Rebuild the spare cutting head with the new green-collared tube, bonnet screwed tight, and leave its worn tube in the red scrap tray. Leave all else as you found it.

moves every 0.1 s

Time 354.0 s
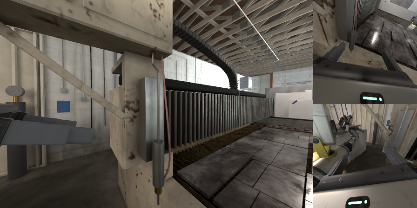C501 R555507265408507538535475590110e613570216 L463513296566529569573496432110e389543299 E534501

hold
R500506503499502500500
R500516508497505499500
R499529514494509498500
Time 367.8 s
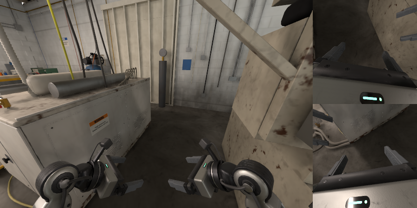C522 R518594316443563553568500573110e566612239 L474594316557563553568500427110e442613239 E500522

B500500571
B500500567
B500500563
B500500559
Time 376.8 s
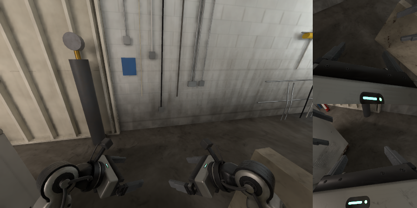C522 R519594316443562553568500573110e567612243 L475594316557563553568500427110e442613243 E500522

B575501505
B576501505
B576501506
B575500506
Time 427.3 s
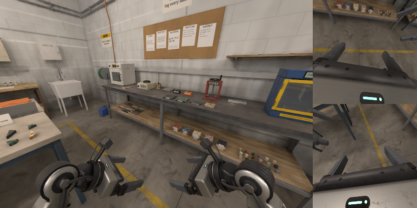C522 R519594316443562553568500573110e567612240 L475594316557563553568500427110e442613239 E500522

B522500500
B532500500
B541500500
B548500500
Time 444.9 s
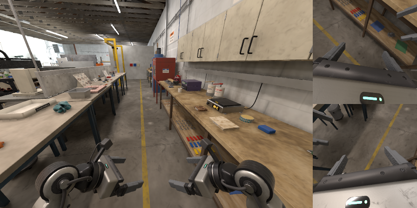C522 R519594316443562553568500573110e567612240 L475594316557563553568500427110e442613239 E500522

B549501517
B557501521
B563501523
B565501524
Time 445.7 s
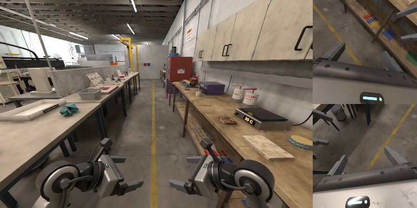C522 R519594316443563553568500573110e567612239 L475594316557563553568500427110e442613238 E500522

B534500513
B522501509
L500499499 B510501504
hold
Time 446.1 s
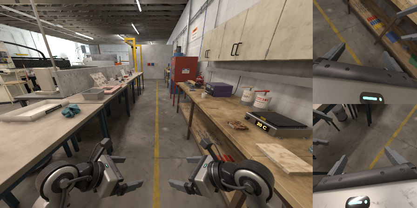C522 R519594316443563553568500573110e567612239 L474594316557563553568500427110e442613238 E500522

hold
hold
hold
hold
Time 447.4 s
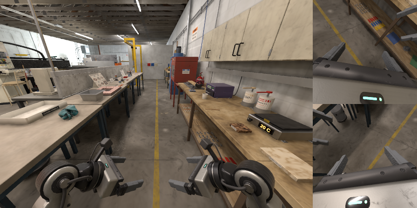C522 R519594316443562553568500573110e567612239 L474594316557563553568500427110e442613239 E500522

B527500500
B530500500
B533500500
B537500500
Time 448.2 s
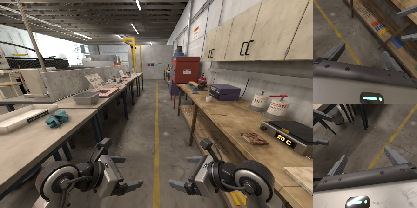C522 R519594316443562553568500573110e567612237 L474594316557563553568500427110e442613236 E500522

B551500500
B553500500
B556500500
B559500500
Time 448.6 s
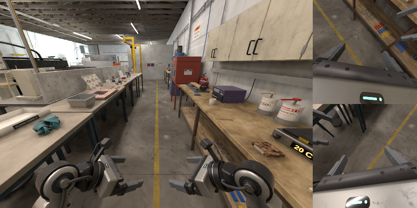C522 R519594316443562553568500573110e567612236 L474594316557563553568500427110e442613236 E500522

B561500501
B563500501
B565500500
B567500500
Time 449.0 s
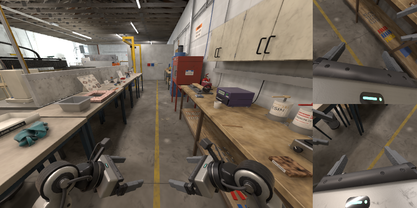C522 R519594316443562553568500573110e567612239 L474594316557563553568500427110e442613239 E500522

B569500500
B571500500
B572500500
B573500500
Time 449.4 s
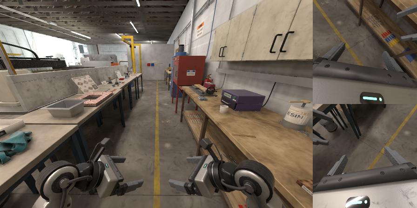C522 R519594316443562553568500573110e567612239 L474594316557563553568500427110e442613239 E500522

B574500500
B575500500
B576500500
B577500500
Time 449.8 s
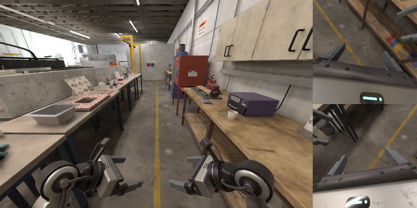C522 R519594316443562553568500573110e567612235 L474594316557563553568500427110e442613235 E500522

B578500500
B578500500
B578500500
B578500501
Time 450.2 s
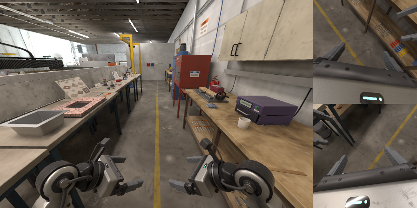C522 R519594316443562553568500573110e567612235 L474594316557563553568500427110e442613235 E500522

B578500501
B578500500
B578500500
B577500500
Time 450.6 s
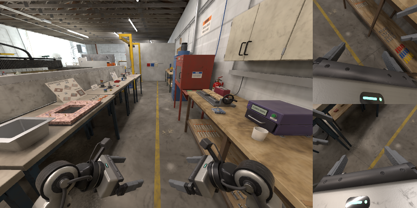C522 R519594316443562553568500573110e567612239 L474594316557563553568500427110e442613239 E500522

B576500500
B575500500
B574500500
B573500500
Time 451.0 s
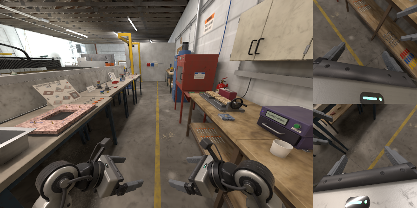C522 R519594316443562553568500573110e567612235 L474594316557563553568500427110e442613235 E500522

B572500500
B571500500
B569500500
B567500500
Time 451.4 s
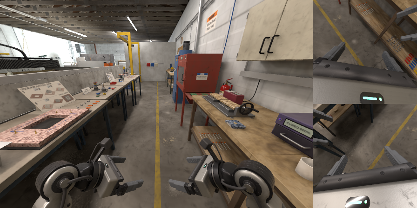C522 R519594316443562553568500573110e567612236 L474594316557563553568500427110e442613235 E500522

B565500500
B563500500
B561500501
B558500501
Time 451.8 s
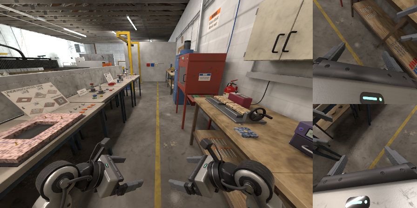C522 R519594316443562553568500573110e567612236 L474594316557563553568500427110e442613236 E500522

B556500500
B554500500
B551500500
B548500500
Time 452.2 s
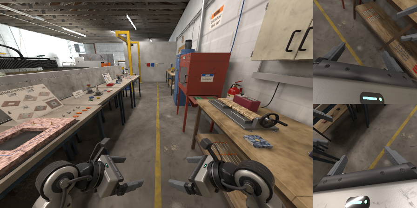C522 R519594316443563553568500573110e567612237 L474594316557563553568500427110e442613236 E500522

B545500500
B543500500
B540500500
B536500500
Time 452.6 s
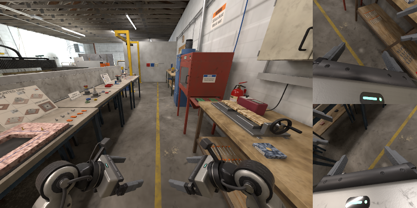C522 R519594316443562553568500573110e567612237 L474594316557563553568500427110e442613237 E500522

B533500500
B530500500
B527500500
B523500500
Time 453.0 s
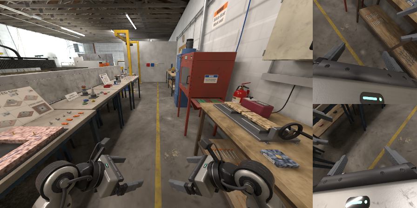C522 R519594316443562553568500573110e567612238 L474594316557563553568500427110e442613237 E500522

B520500500
B517500500
B513500500
B509500500
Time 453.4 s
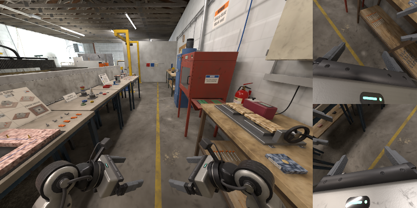C522 R519594316443562553568500573110e567612239 L474594316557563553568500427110e442613238 E500522

B506500500
hold
B502500500
B504500500
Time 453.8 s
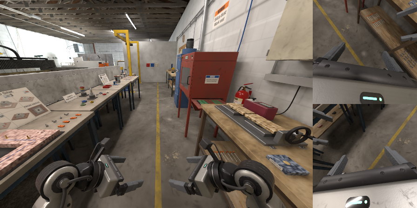C522 R519594316443562553568500573110e567612239 L474594316557563553568500427110e442613239 E500522

B508500500
B512500500
B515500499
B518500499
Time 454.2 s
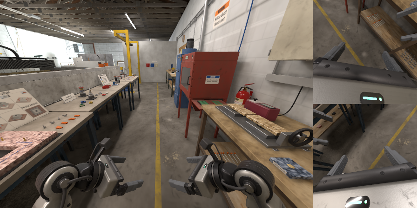C522 R519594316443562553568500573110e567612238 L474594316557563553568500427110e442613238 E500522

B522500499
B525500499
B528500499
B531500499
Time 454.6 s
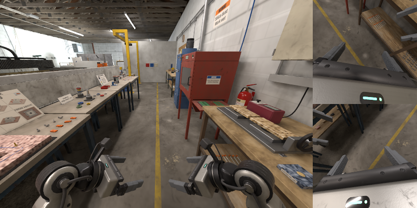C522 R519594316443562553568500573110e567612238 L474594316557563553568500427110e442613237 E500522

B535500499
B538500498
B541500498
B543500498
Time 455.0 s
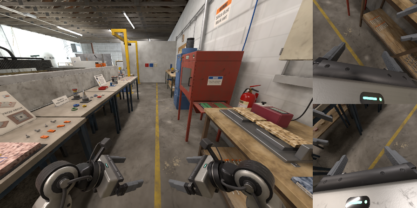C522 R519594316443562553568500573110e567612237 L474594316557563553568500427110e442613237 E500522

B546500498
B549500498
B552500498
B554500498
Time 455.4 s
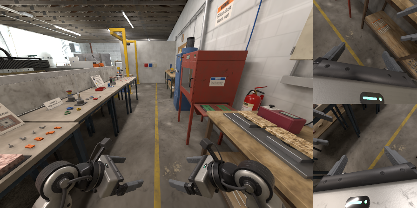C522 R519594316443562553568500573110e567612236 L474594316557563553568500427110e442613236 E500522

B557500498
B559500498
B561500497
B563500497
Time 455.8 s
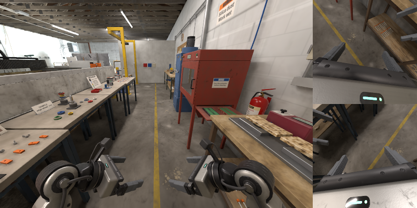C522 R519594316443562553568500573110e567612236 L474594316557563553568500427110e442613235 E500522

B566500497
B568500498
B569500498
B570500497
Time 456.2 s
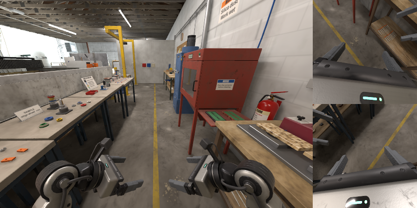C522 R519594316443562553568500573110e567612236 L474594316557563553568500427110e442613235 E500522

B572499497
B573499497
B574500497
B575500497
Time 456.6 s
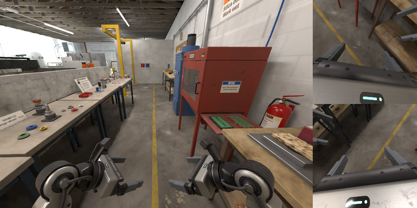C522 R519594316443562553568500573110e567612235 L474594316557563553568500427110e442613235 E500522

B577500497
B577500497
B578500497
B578500497
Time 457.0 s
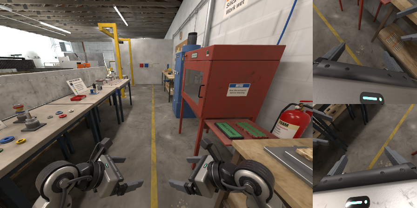C522 R519594316443562553568500573110e567612239 L474594316557563553568500427110e442613239 E500522

B578499496
B578499496
B578500497
B578500497
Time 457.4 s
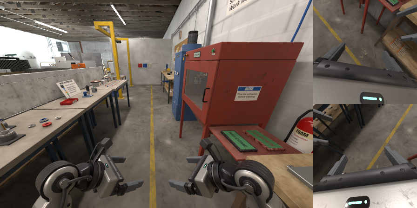C522 R519594316443562553568500573110e567612235 L474594316557563553568500427110e442613235 E500522

B578500497
B577500497
B577500497
B576500497
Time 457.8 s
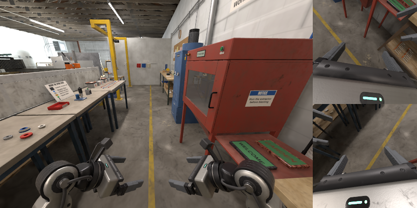C522 R519594316443562553568500573110e567612239 L474594316557563553568500427110e442613239 E500522

B575500497
B573500497
B572499497
B571499497
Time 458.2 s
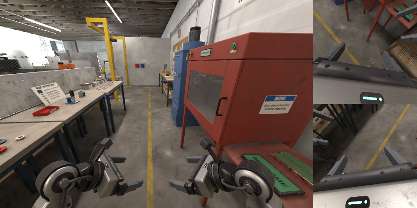C522 R519594316443562553568500573110e567612236 L474594316557563553568500427110e442613235 E500522

B570500497
B568500497
B566500497
B564500498
